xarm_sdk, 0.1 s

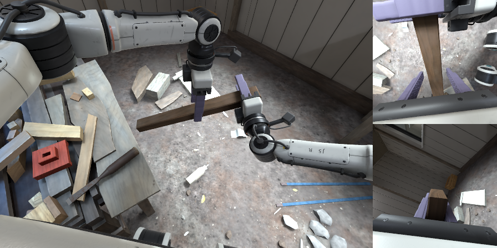R 660 -83 644, 97 23 0, 7 -27 -96, 30. L 550 50 607, -1 2 -100, -97 -26 1, 75. Base. Head 10 52. Camera 144 13 1042, 61 11 -79, 17 -99 0
right.set_servo_cartesian([660.0, -83.4, 643.6, -89.8, -15.9, -76.6])
right.set_gripper_position(201)
left.set_servo_cartesian([550.1, 50.5, 606.7, 179.7, 1.1, -74.9])
left.set_gripper_position(498)
base.move(0.0, 0.0, 0.0)
head.move(9.9, 52.0)

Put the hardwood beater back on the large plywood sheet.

right.set_servo_cartesian([659.9, -83.2, 644.3, -90.3, -14.7, -76.5])
right.set_gripper_position(6)
left.set_servo_cartesian([549.9, 50.4, 606.4, 179.7, 1.1, -75.0])
left.set_gripper_position(232)
base.move(-0.1, 0.0, 0.0)
